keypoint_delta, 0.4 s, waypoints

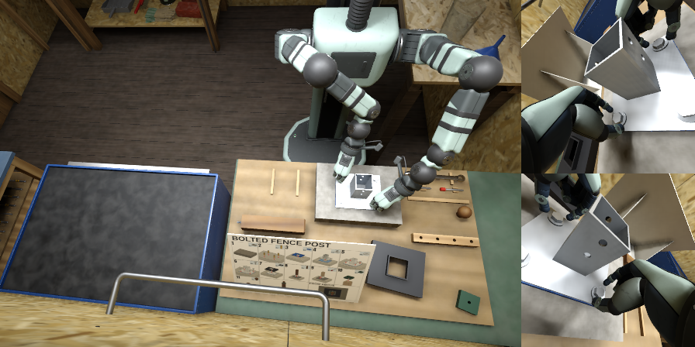R 208 1038 413, 0 100 0, -46 0 -89, 15, tips 12 20 105, 13 59 105, 5 37 62, -8 34 55. L 319 1037 307, 0 100 0, 87 0 49, 15, tips 12 -20 105, 13 -59 105, 5 -36 62, -8 -33 55. Base. Camera 1136, -8 92 39, 100 9 0

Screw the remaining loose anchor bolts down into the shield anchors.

R501489500490500498506500501t500500500i500500500m500500501r500500499 L500489500492501505508501498t500500500i500500500m500500499r500500500 B500500500
